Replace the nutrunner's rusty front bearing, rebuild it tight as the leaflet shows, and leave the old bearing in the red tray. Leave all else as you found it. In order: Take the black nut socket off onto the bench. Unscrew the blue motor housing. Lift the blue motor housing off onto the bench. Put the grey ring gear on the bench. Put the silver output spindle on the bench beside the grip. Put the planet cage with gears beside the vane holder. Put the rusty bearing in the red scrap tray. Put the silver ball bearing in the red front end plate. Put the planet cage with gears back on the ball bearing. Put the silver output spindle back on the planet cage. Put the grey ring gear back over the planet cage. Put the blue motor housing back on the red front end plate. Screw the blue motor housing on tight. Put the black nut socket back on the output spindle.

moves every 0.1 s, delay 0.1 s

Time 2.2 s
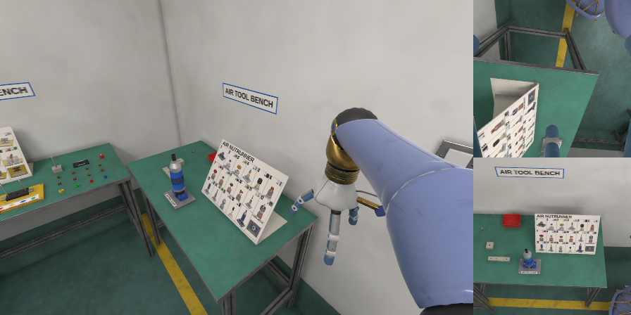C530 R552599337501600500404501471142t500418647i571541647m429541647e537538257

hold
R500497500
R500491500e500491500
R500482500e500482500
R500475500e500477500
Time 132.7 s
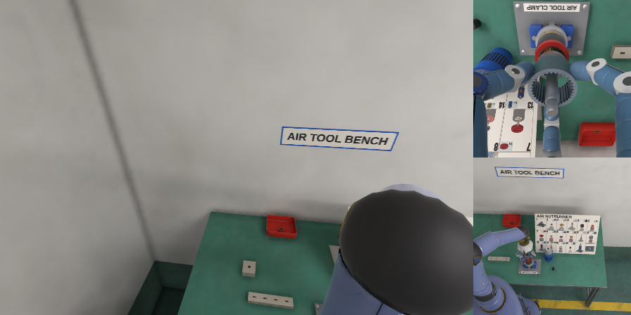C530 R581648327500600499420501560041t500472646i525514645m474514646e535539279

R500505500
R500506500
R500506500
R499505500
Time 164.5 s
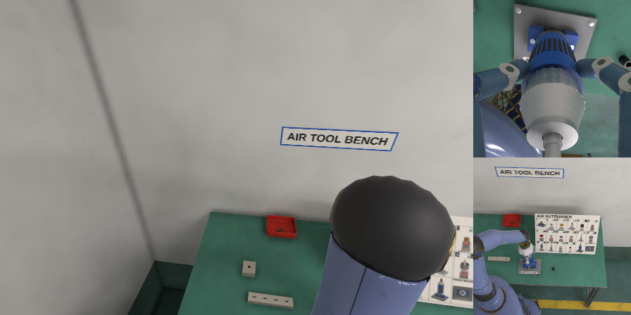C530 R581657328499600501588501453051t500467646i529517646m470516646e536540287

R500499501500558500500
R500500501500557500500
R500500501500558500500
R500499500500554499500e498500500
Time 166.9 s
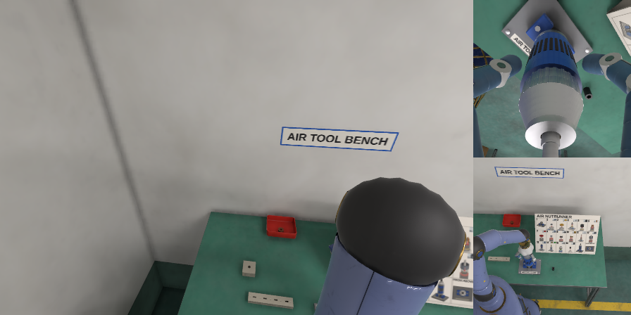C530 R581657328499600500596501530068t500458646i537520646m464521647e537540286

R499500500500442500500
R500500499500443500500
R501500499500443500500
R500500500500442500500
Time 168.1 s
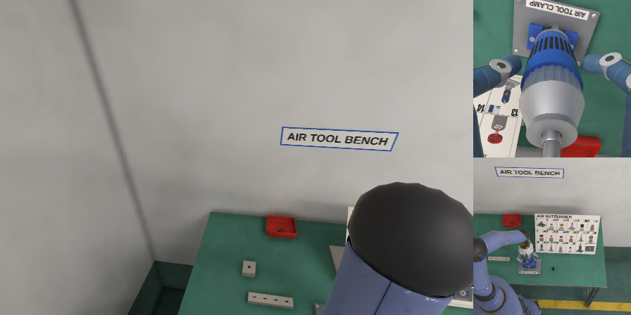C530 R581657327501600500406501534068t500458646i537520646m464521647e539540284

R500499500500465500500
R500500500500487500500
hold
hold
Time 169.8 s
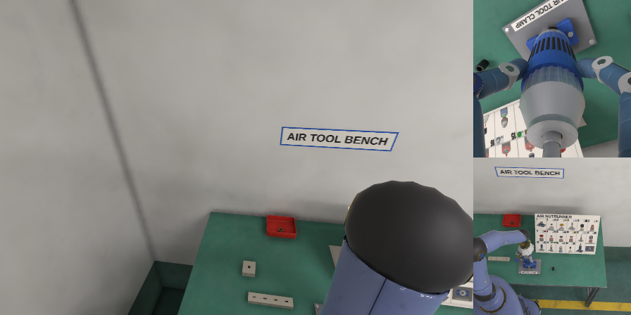C530 R581657327500600499467501594051t500466646i530517646m472516646e538540284

R500500500500553500500
R499500500500552500500
R499500501500552500500i470481484m530484484
R499500501500553500500
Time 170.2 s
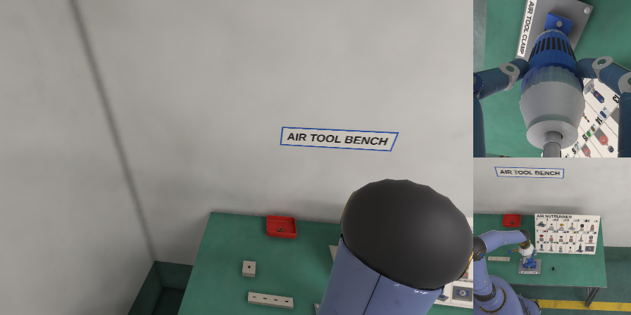C530 R581657327500600499541501591051t500466646i529517646m471516646e538540285

R499500501500553500500
R500500501500553500500
R500500501500553500500
R500500501500553500500
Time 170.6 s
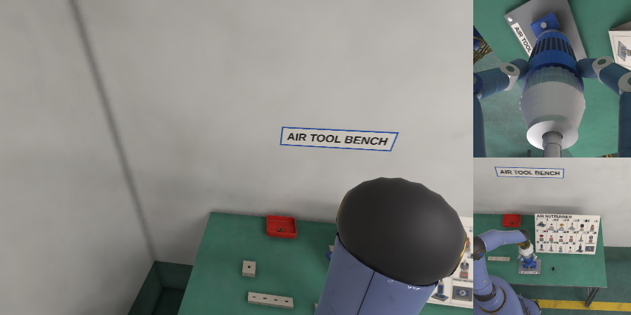C530 R581657327499600499593501538051t500466646i530517646m472517646e537540286

R500500501500552499500
R500500501500552499500
R500499501501552500500
R501500501501553500500
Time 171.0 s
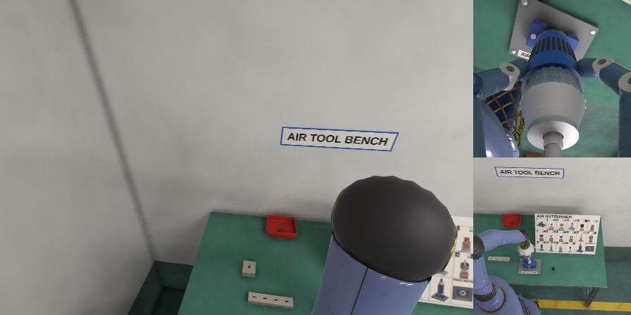C530 R581657327500600500593500463051t500467646i530517646m472517646e536540287

R501500501500553500500
R501500501500548500500
R501500501500544500500t500524490i470480484m530483484
R501500500500537500500
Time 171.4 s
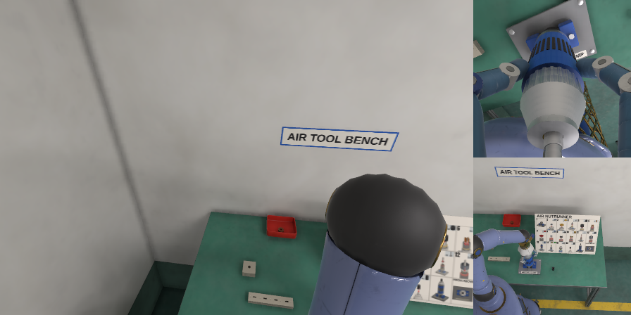C530 R581657327500600501544501410051t500467646i530517646m472517646e535540288

R501500500500531500500
R501499501500525500500
R501499501500522500500e501500498
R501499500500522500500i468483484m527481485
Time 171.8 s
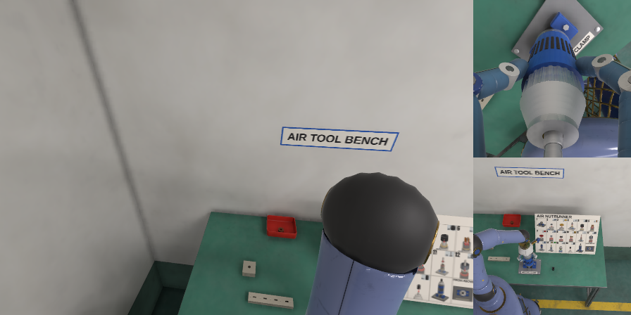C530 R581657327500600501503501400051t500466646i531516646m473518646e534540289

R502499500500521500500
R502499500500516500500
R502499500500511500500i467484484m525479485
R502499499500508500500i466486483m524477485
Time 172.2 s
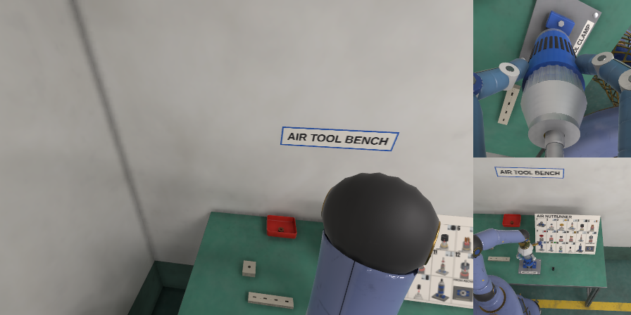C530 R581657327500600501473501404051t500466646i533514646m475520646e535540288

R501499500500507500500i465488483m524475484
R501499500500508500500
R501499500500508500500i465490484m522473484
Ri464492484m522472484
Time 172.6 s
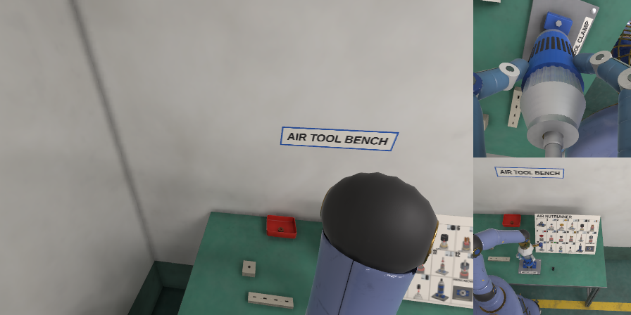C530 R581657327500600501464501407051t500466646i533511646m475521646e534540289

R500500500500498500500i464493484m521470484
Ri463494484m521469484
hold
Ri464494484m521469483
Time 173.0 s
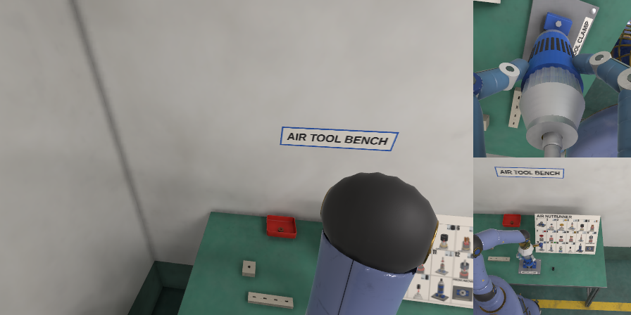C530 R581657327500600501465501406051t500466646i532512645m474521646e534540289

hold
Rt500513496i481495494m512483494
Rt500499500i500499500m501500500
R499500501500501500500i501500500m500501500
Rt500499500i501501500m499500500
R500493500t500499500i500502500m498500500
R501481499t500497500i500502500m497500500
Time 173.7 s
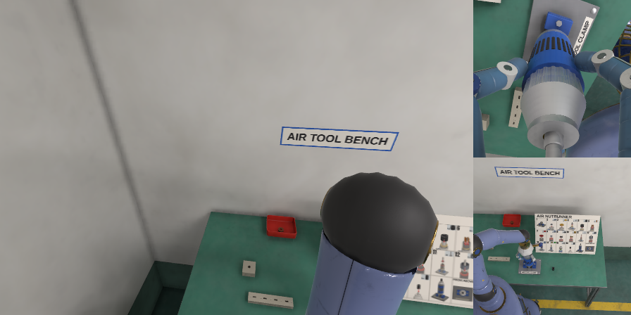C530 R581657327500600501464501407056t500464646i535512646m473523646e534540289

R500466499t500493500i504506500m491502500
R499454500i504507500m491500500
R504448499i502506500m493499500
R515447498
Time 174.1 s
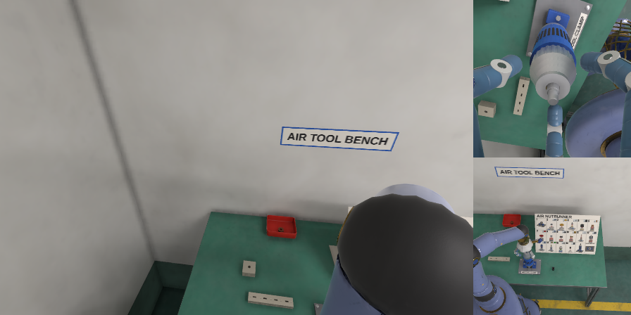C530 R581642327500600502464502407068t500458646i537519646m465523646e534538277

R529456495
R543470491
R550488488
R553503486499500500500
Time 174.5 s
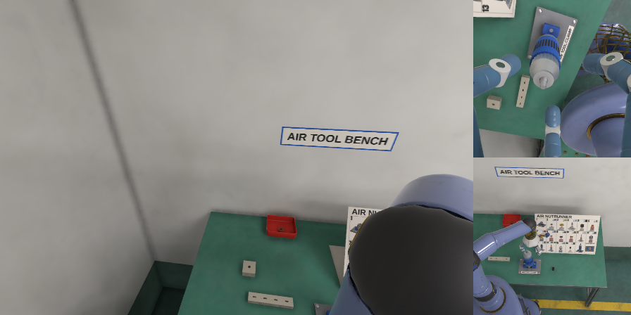C530 R595626325500600501464501407069t500457646i537521646m463522646e534538274

R548519485i500501500m500499500
R541534485
R531545487
R522550490
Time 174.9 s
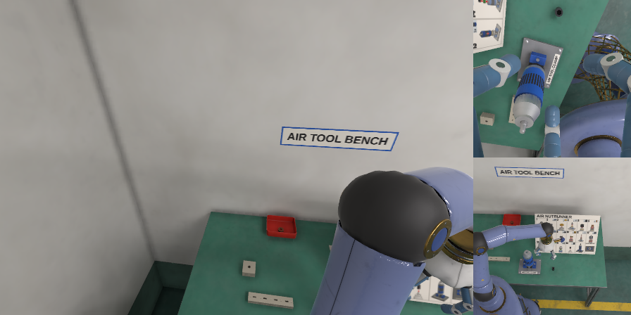C530 R613635319499600501464500407069t500457646i537521646m463521646e541542292

R515554493
R510556496
R506558497
R504558497
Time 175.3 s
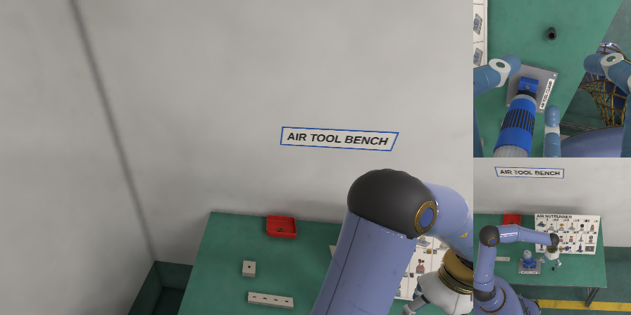C530 R619658317499600500464500407069t500457646i537521646m463521646e551550305

R502552498
R500542499
R498528500
R498513500
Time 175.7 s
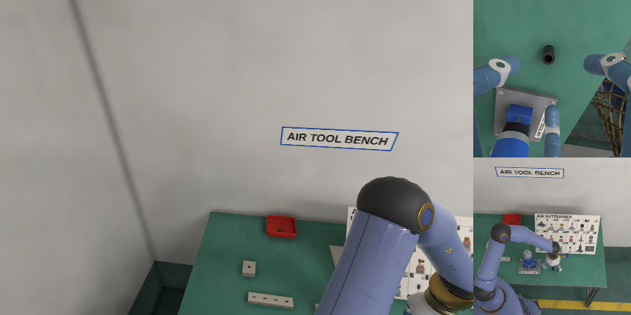C530 R620678316499600500464500407069t500457646i537521646m463521646e560558312

hold
hold
hold
R501513504t500505500i496497500m505497500
R502526506t500511500i491495500m509495500
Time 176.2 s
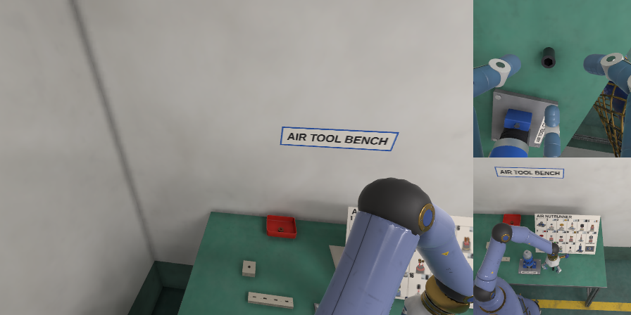C530 R620679316500600501464501407069t500457646i537521646m463521646e562560313

R502529505t500511500i490494500m510494500
R501523503500500499500t500511500i490495500m510494500
R501515501t500501500i499499500m502499500
R501509500t500505499i495497499m506497498
